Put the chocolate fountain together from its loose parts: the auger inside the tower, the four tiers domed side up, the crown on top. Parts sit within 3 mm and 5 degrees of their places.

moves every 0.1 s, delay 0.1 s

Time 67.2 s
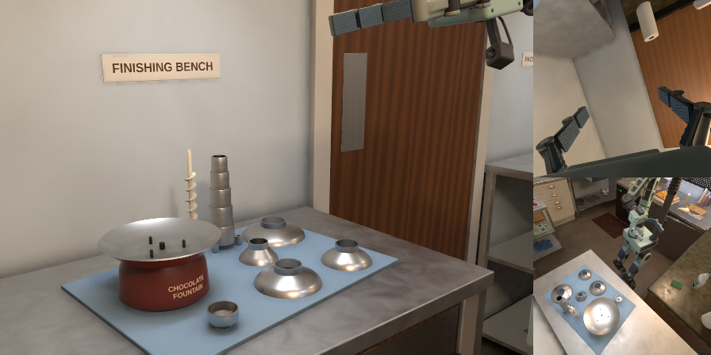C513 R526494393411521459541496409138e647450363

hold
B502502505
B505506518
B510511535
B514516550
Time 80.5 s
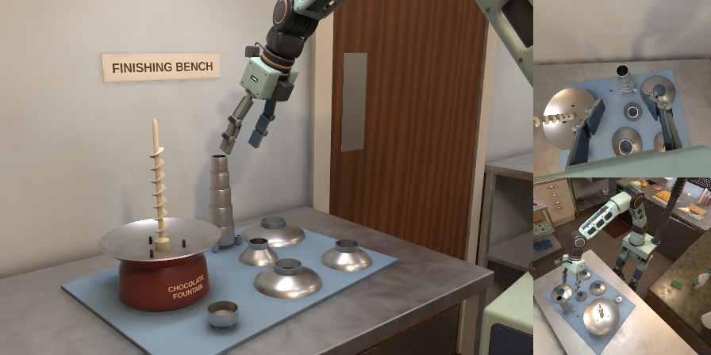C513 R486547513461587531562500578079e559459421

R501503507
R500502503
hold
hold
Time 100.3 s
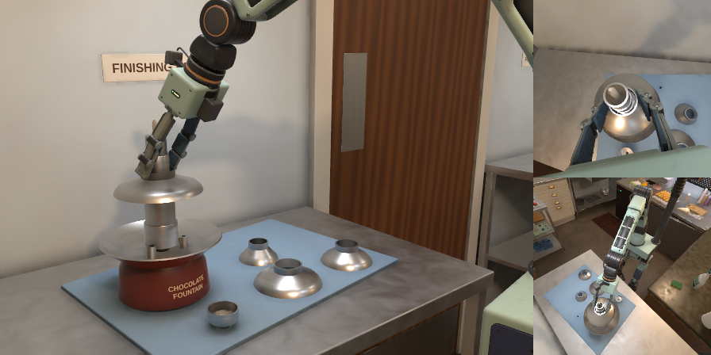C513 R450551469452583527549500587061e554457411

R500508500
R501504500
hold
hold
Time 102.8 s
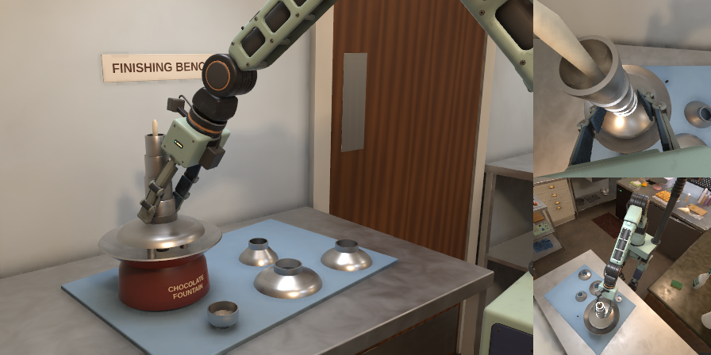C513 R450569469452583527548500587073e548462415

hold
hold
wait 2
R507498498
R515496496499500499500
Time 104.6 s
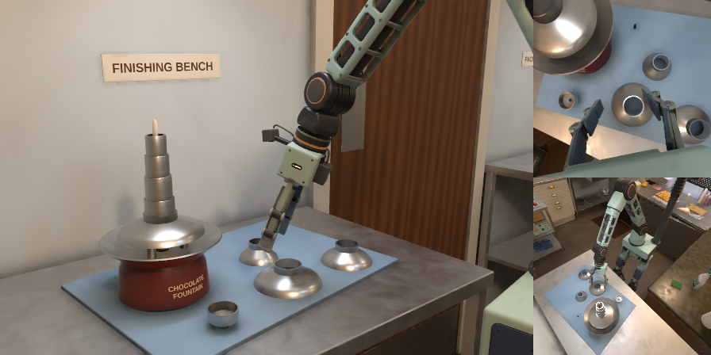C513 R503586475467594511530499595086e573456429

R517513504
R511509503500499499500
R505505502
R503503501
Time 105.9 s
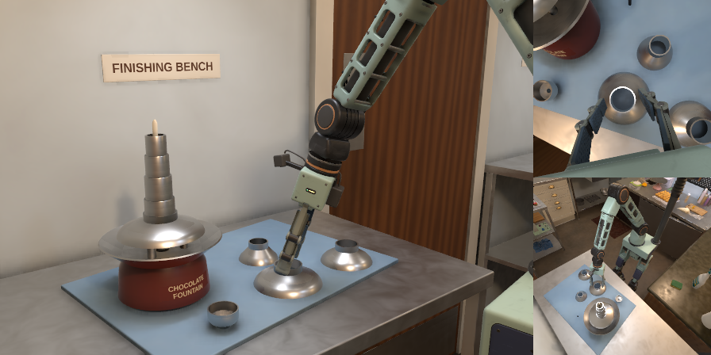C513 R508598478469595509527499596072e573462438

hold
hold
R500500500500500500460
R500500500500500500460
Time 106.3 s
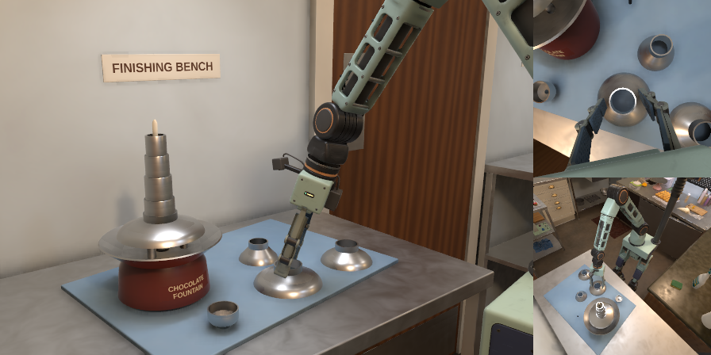C513 R508599478469595509527499596072e572463439

R500500500500500500460
R500500500500500500460
R500500500500500500490
R500500500500500500490
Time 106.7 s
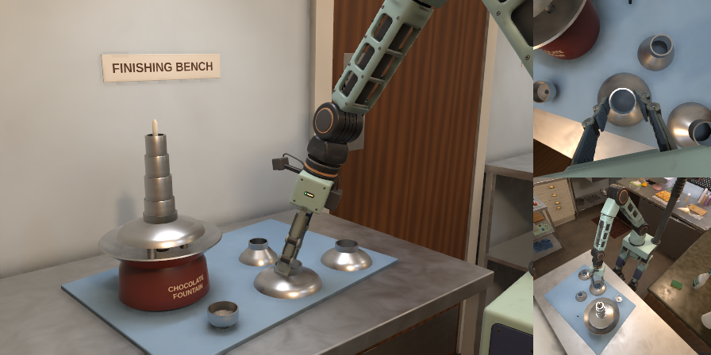C513 R508599478469595509527499596054e572463439

R500500500500500500490
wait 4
R500493500
R499483501
R497471503500501500500e504487482
R493461505500502500500e504484477
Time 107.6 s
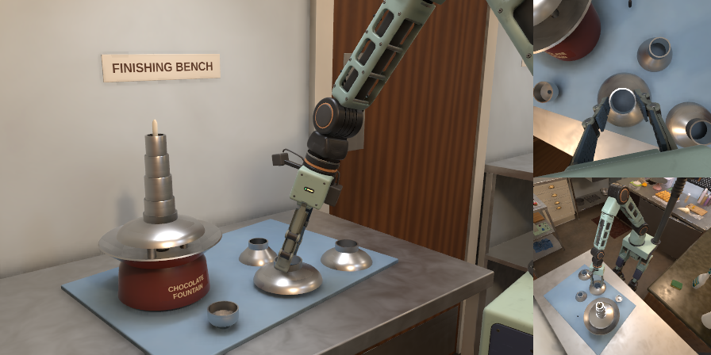C513 R508596478469595509527499596054e573461437

R489453507500502500500e504485476
R486450509500503500500
R484449510500504500500
R482450509500503500500
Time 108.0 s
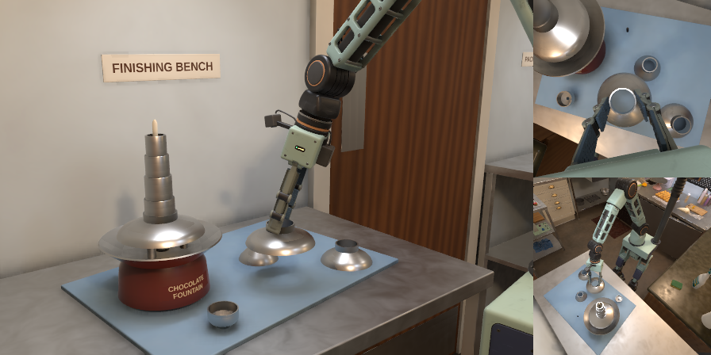C513 R504576481469595510531499595054e575455427

R481450508500503500500
R480451508500503500500
R478452507500503501500
R477453506500504500500
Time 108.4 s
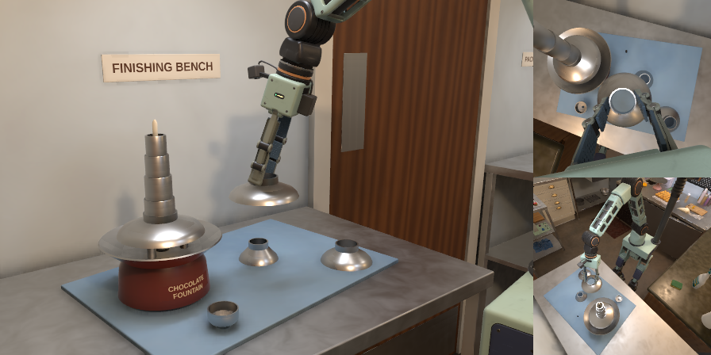C513 R495553485470595512535500594054e574452421

R475453504500504500500
R473454502500503501500
R471456500500503501500
R468458497500503500500
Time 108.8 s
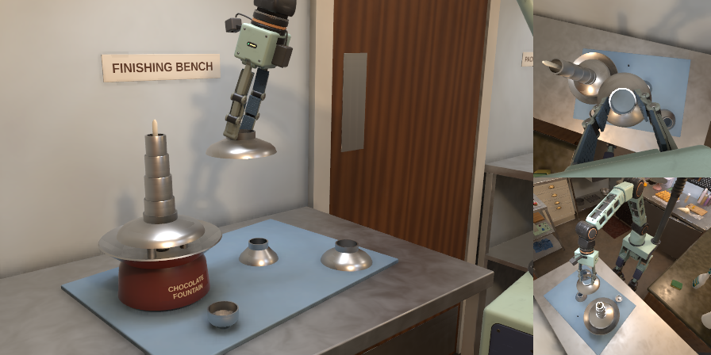C513 R484532486470595513540500592054e571453420

R464462492501503500500
R461467488501503501500
R460476483500503501500
R460486479500503501500
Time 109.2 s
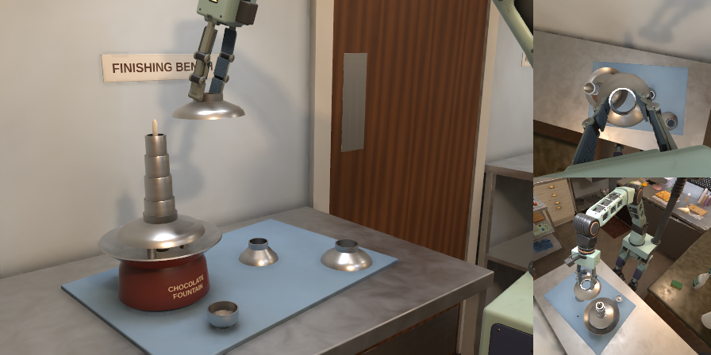C513 R469515483471595515545500589054e560458422

R463498476500503501500
R468506475
R477512481500501500500
R486515488
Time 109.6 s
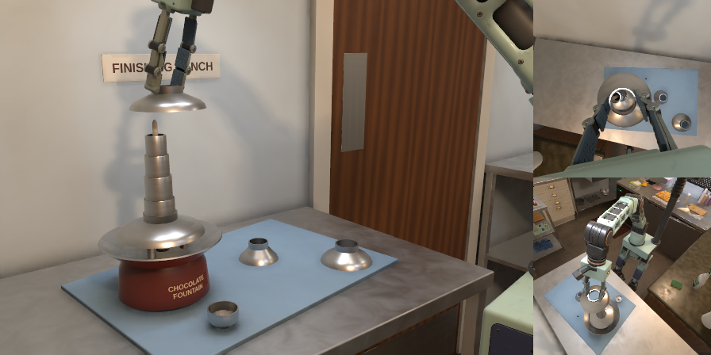C513 R453513473471595515548500587054e549464421

R494522494
R499529498
R500536500
R500541500
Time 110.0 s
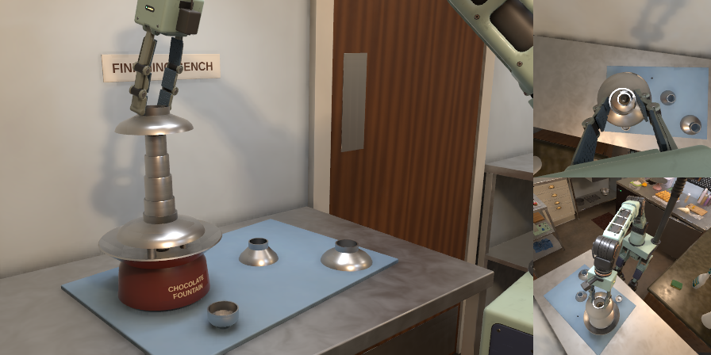C513 R449523470472595516549500587054e547465420

R500540500
R501533500
R501523500
R501514499
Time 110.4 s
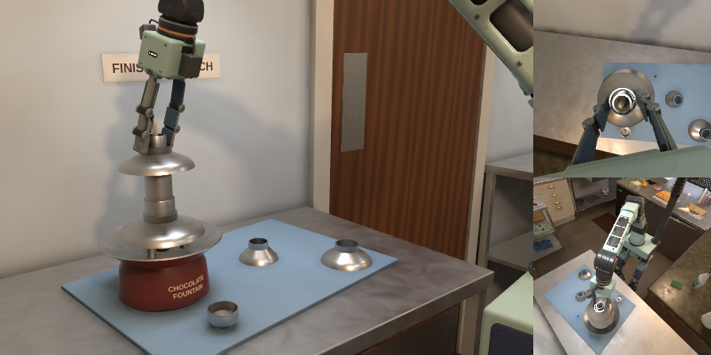C513 R449540470472595516549500587054e547465420

R500507499
R500503500
R500502500
hold
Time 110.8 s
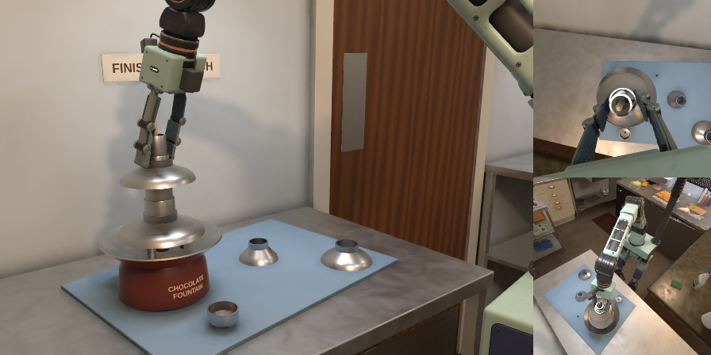C513 R449544470472595516549500587054e547465421

hold
hold
R500502500
R501506500501500501500
R501508500
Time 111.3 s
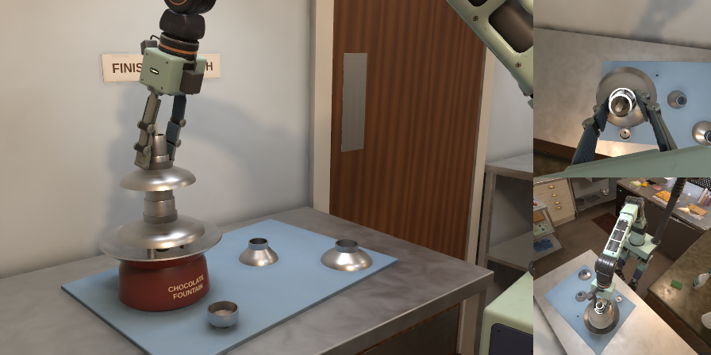C513 R449545470472595516549500587054e547466421

R500506499
R500506500
R500506500
R500504500
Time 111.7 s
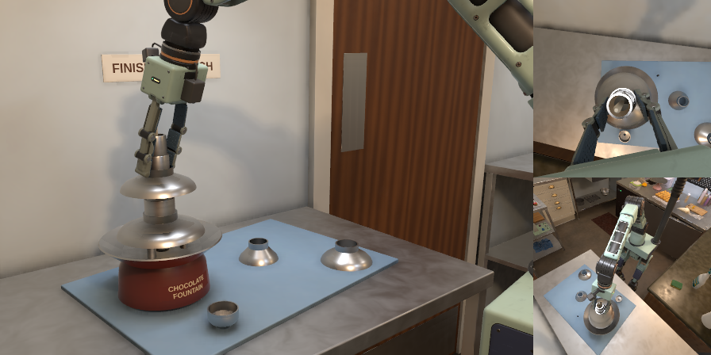C513 R449549470471594516549500587054e547465420

R500502500
R500501500
hold
hold
R500505500
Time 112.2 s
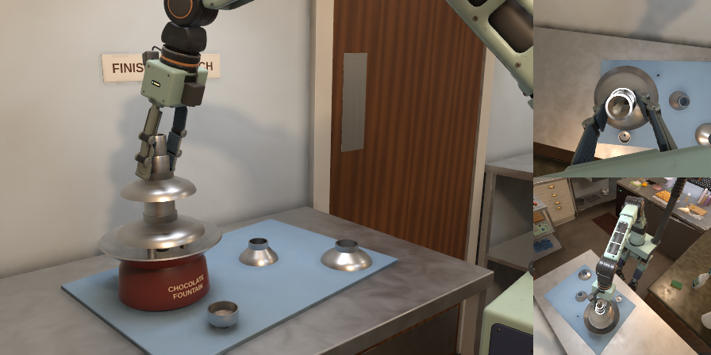C513 R449550470471594516549500587054e547466421

R500511500
R500515500
R500515500500500499500
R500513500
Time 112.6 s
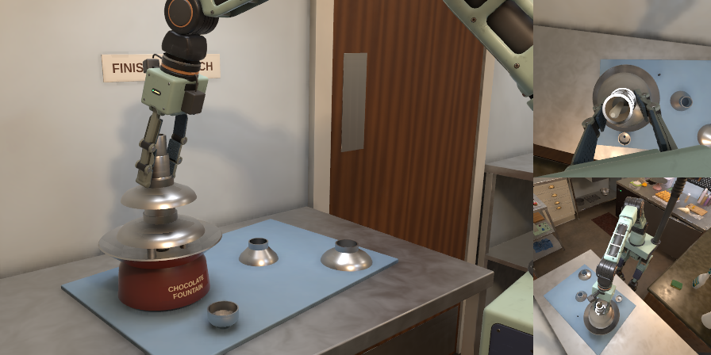C513 R449554470471594516549500587054e546466421

R500508500
R501504500
R501502500500500500521
hold
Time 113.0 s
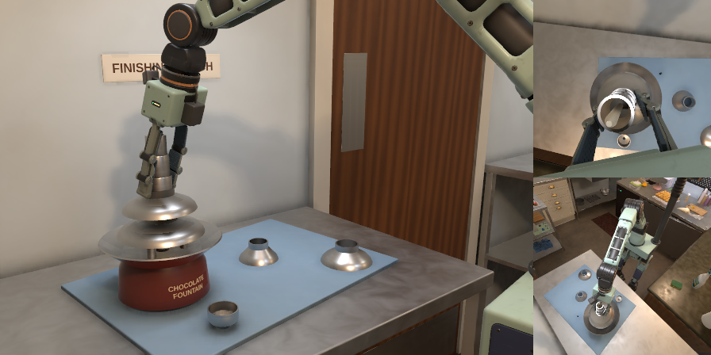C513 R449558470472595516549500587054e545467422

hold
hold
hold
hold
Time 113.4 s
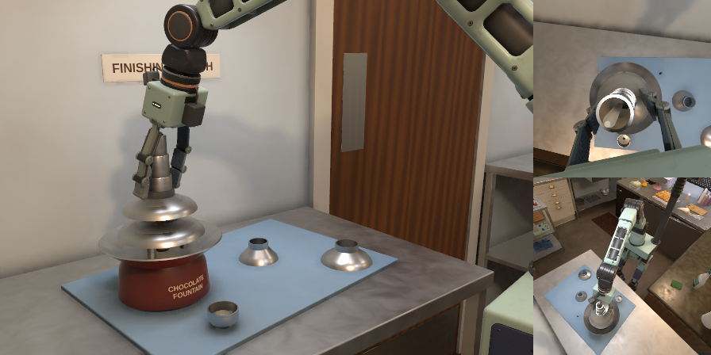C513 R449558470472595516549500587075e545467422

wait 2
R505497498
R513494495
R525493493
R535496493499501500500
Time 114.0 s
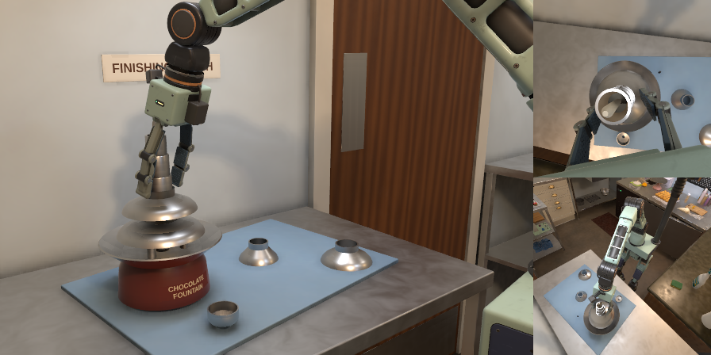C513 R452557469472595516549500587075e547465421

R543500497499502500500
R548505503500503500504
R549509509500503499500
R547512514499503499500
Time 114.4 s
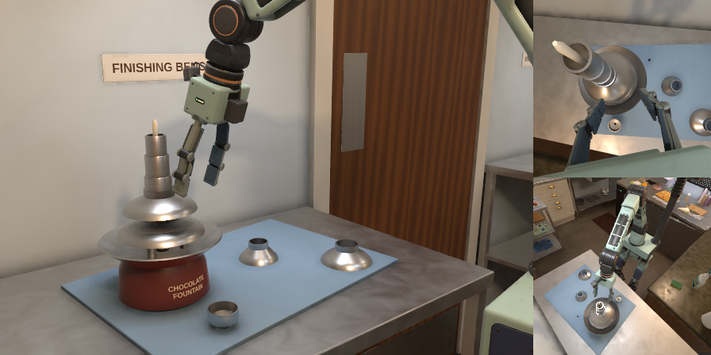C513 R470557467471594517551500586075e560456416

R544516519499503499500
R542517522500503500500
R541518524
R541519524500502499500
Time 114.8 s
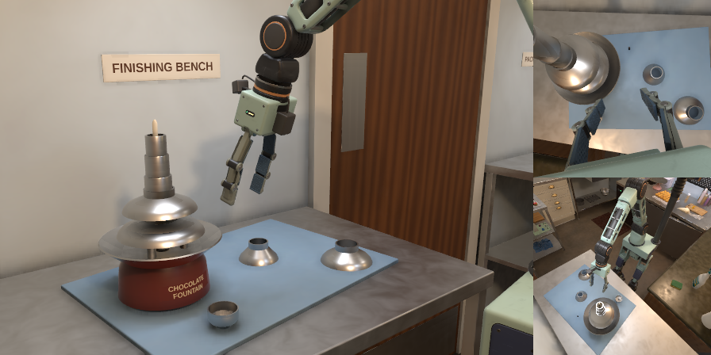C513 R490563475472594518555500583079e569452417

R540520525500503499500
R539521525500503500500
R539522524500503500500
R539522523500503499500
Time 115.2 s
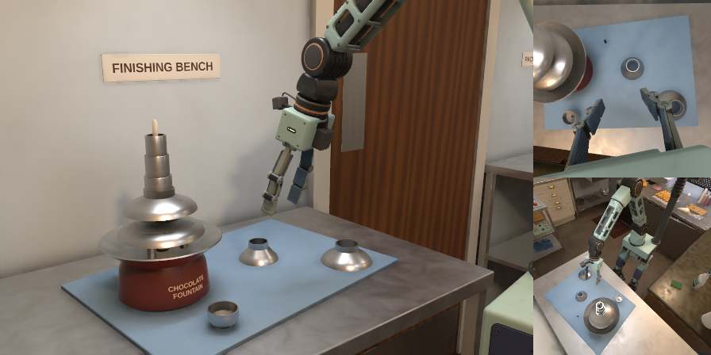C513 R508572486473594519558500581079e575453422

R539521523500503499500
R540522522500503500500
R540522520
R537521516500502500500
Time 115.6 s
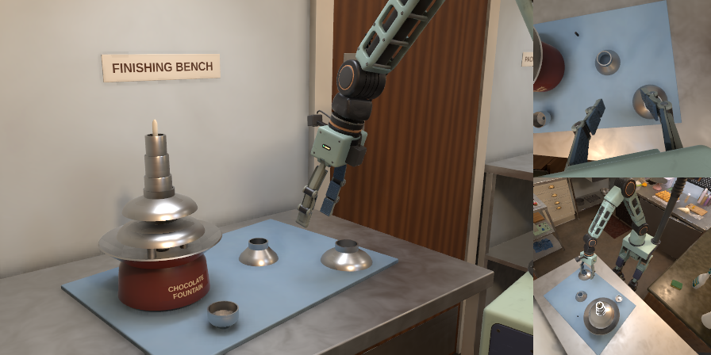C513 R525582496474594520562500579079e580455430

R531517512
R525513509501501500500
R517509506
R510506503500501499500
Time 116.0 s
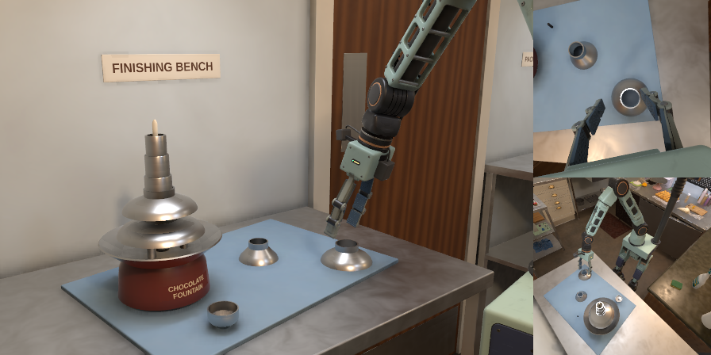C513 R540590502474594521563500578079e587458437

R505504502
R503503501
R502501500500500500500
hold
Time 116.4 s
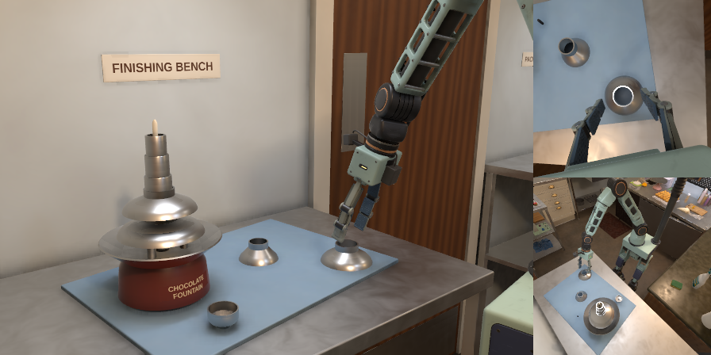C513 R543592503475594521564500577079e588459438

hold
hold
R498507502500500500486
R496514503
